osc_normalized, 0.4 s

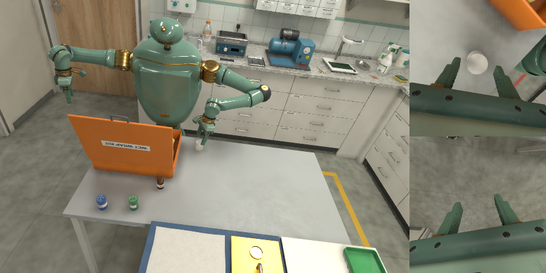R 364 -430 246, 1 0 -100, 94 33 1, 59. L 343 233 69, 7 -20 -98, -91 -42 2, 62. Base. Camera 1436 226 941, -79 2 -62, -6 99 11

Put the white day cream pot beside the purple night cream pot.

[0.000, 0.000, 0.000, 0.000, 0.000, 0.000, -0.07, 0.004, -0.011, -0.150, 0.000, 0.000, 0.000, -0.13, 0.000, 0.000, 0.000]
